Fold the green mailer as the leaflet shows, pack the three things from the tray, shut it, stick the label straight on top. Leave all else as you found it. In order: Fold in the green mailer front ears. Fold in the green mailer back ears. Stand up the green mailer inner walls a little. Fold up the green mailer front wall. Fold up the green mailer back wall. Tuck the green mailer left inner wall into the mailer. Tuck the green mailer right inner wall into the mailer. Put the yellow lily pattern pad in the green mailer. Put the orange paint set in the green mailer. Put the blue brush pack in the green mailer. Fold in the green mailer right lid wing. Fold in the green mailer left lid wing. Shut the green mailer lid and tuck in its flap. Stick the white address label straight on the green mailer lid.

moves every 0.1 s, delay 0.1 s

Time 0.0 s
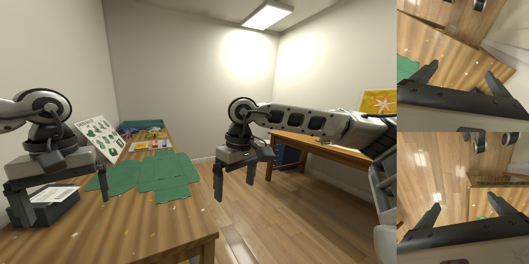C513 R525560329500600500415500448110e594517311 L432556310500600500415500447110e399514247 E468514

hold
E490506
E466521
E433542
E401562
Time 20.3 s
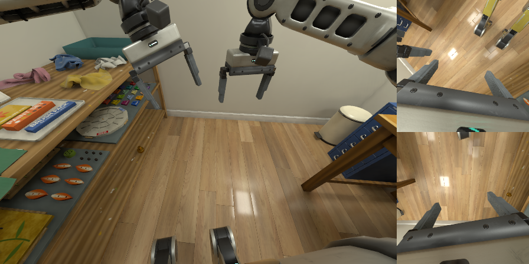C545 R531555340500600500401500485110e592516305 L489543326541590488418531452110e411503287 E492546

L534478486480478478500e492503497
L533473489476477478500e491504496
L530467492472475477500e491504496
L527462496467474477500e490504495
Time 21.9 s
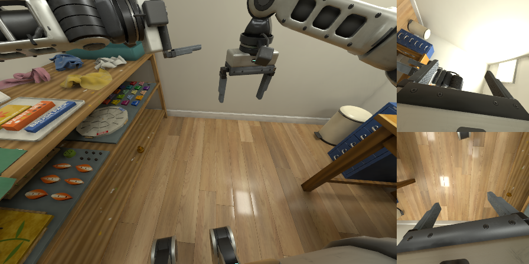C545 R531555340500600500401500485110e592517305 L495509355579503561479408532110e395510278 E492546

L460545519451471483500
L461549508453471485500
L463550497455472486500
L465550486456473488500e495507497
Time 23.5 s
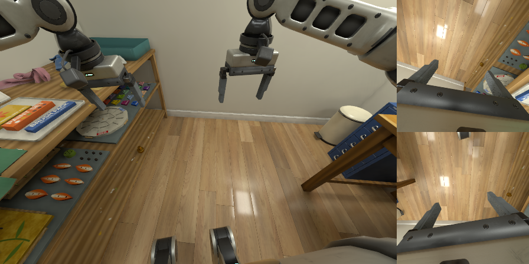C545 R531555340500600500401500485110e592516305 L443556332507599515400507496110e389516274 E492546

L488498488491494503500e501502502
L490498490493495503500
L493498492495496503500
L495498495496498502500
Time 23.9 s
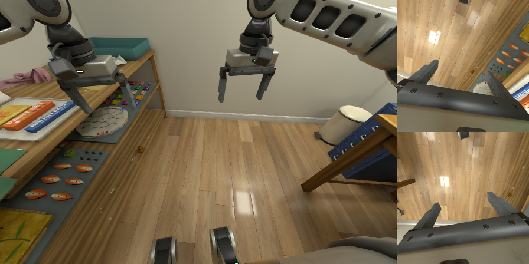C545 R531555340500600500401500485110e592517305 L438555327501600503401502487110e389517275 E492546

L497499498
L499500499
hold
hold
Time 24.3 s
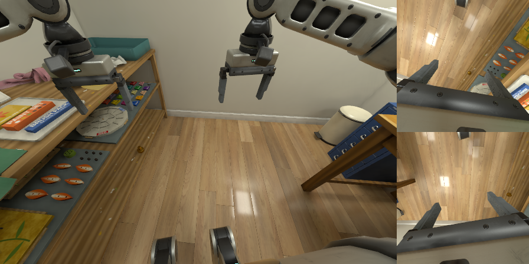C545 R531555340500600500401500485110e592517305 L437555326500600500401500486110e389516275 E492546

hold
B500500502
B502500506
B505500513
B508500521
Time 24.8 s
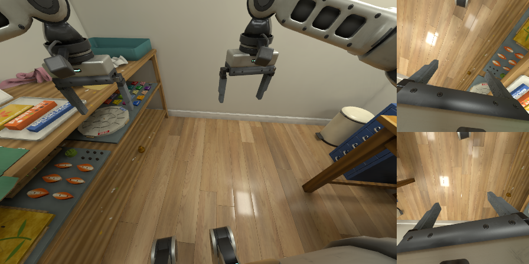C545 R531555340500600500401500485110e593517305 L437555326500600500401500486110e390516275 E492546

L499500500500499500500 B511500529
R499500500 B513501536
B515501542
B517501548
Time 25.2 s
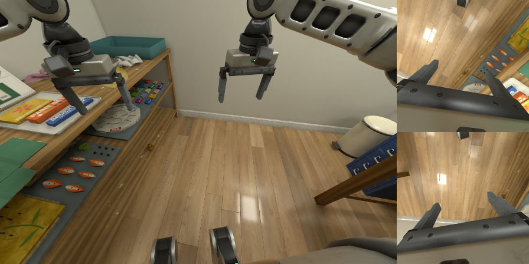C545 R531555340500600500401500485110e594517303 L437555326500600500401500485110e390516275 E492546

B520501553
B522501559
R499500501 B523501564
B525501569
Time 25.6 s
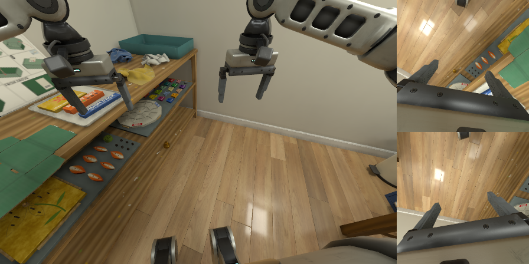C545 R531555340500600500401500485110e594517302 L437555326500600500401500485110e391516276 E492546

L499500499 B526502572
B528502576
B529502578
B529502580
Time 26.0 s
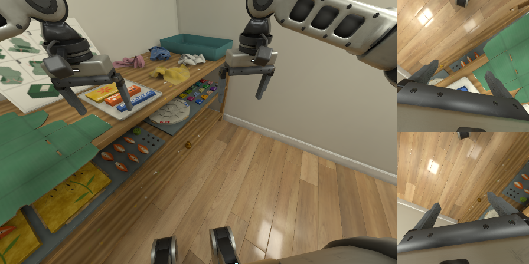C545 R531555340500600500401500485110e595517301 L437555326500600500401500485110e391516276 E492546

B529502582
B530503583
B530503583
R499500500 B530502582
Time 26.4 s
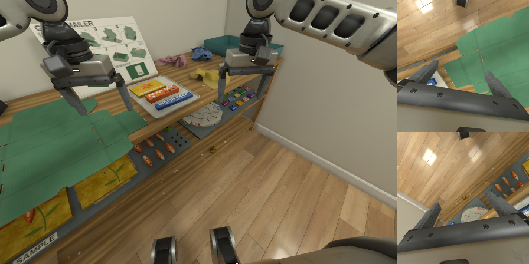C545 R531555340500600500401500485110e595517301 L437555326500600500401500485110e391516276 E492546

B530502581
B529502579
R500500500 B528502577
L500500500 B527502574
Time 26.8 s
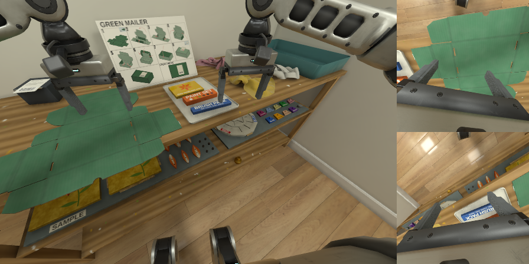C545 R531555340500600500401500485110e594517301 L437555326500600500401500485110e391516276 E492546

B525502570
B524501566
B522501562
B520501557
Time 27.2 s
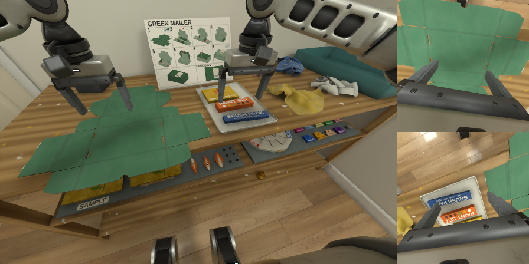C545 R531555340500600500401500485110e594517302 L437555326500600500401500485110e391516276 E492546

B518501550
B517501544
R501500500 L501500500 B514501538
R501500500 B511500532
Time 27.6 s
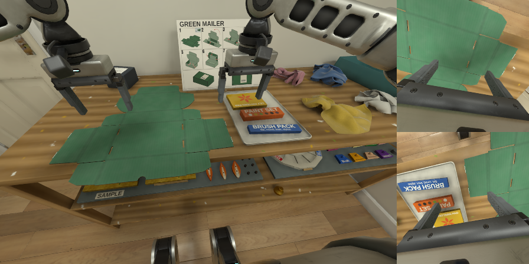C545 R531555340500600500401500485110e593517303 L437555326500600500401500485110e390516275 E492546

B509500525
L501499500 B507500517
R501500500 L501500501 B504500510
R501500499
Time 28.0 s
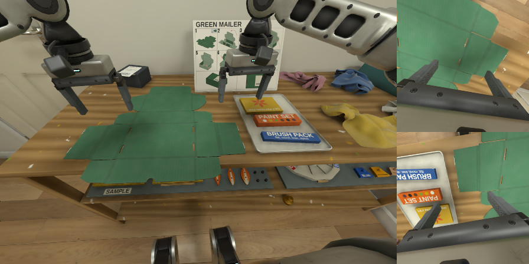C545 R531555340500600500401500485110e593517305 L437555326500600500401500485110e390516274 E492546

hold
hold
hold
R487508478499502501485 L494509483499502499484
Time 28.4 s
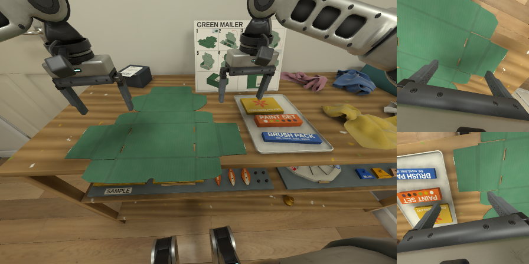C545 R531555340500600500401500485110e592517305 L437555326500600500401500485110e389516275 E492546

R475517456498504501471 L488518467498504498469
R470520447498505501500 L484521460498505498500
R470520447498505502485 L485521461498505498485
R470520447497504502500e486503508 L486523462498505498500
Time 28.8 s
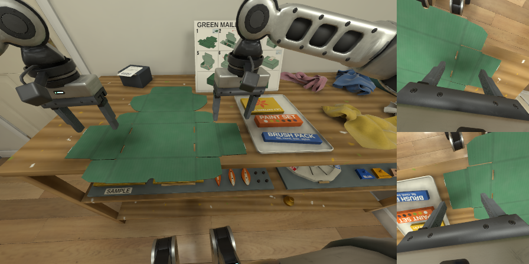C545 R521562322498600498400498491068e592519306 L432562312502600498400502491067e382521266 E492546

R471522449497504501494e482503510 L487525464498505498496
R478533461498504501500e485510509 L491533475498504499500
R485542474 L495537486
R493529487499501501500 L498525494
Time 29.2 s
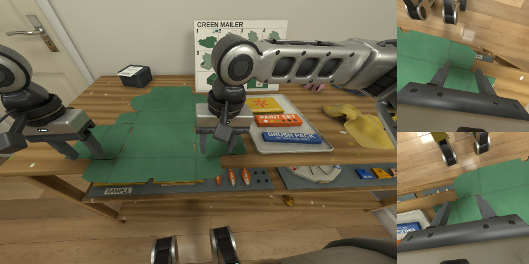C545 R511574303497600495400496497060e585521310 L428575299504600495400504497060e375526252 E492546

R498510495
R500501500
R500500501
hold
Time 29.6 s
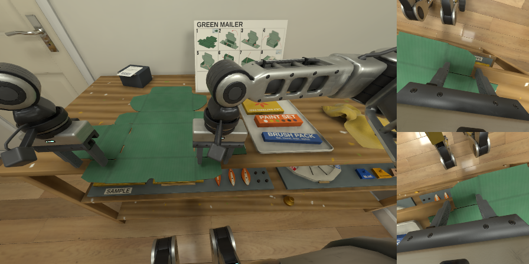C545 R509579301496600495400496497060e583525311 L427579298504600495400504497060e374528250 E492546

hold
R500506501 L499507501
R500513501 L499513501
R500513501 L500513500
R500510500 L501509500
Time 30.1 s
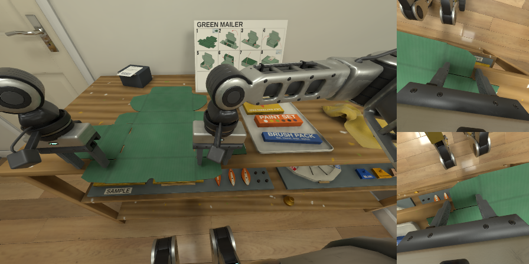C545 R509582301496600495400496497060e583527311 L427582299504600495400504497060e374529250 E492546

R497505500 L503505500
R494502500 L506502500
R492502500 L508502500
R491502500 L507502501
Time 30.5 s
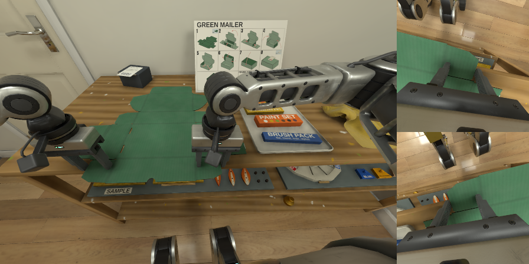C545 R508584301496600495400496497059e582528312 L428584299504600496400504497060e374530251 E492546

R486501503 L501501503
R481501506 L495501507499501498500
R479501508 L492501508
R480500508 L492501508e498496498
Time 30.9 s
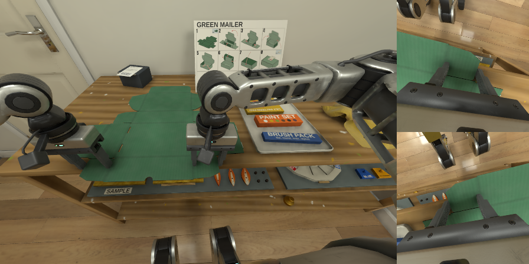C545 R505584303498600495400497497062e578528313 L426584300503600495400503496063e374530251 E492546

R485500505 L497501505500500498507
hold
R493501500
hold
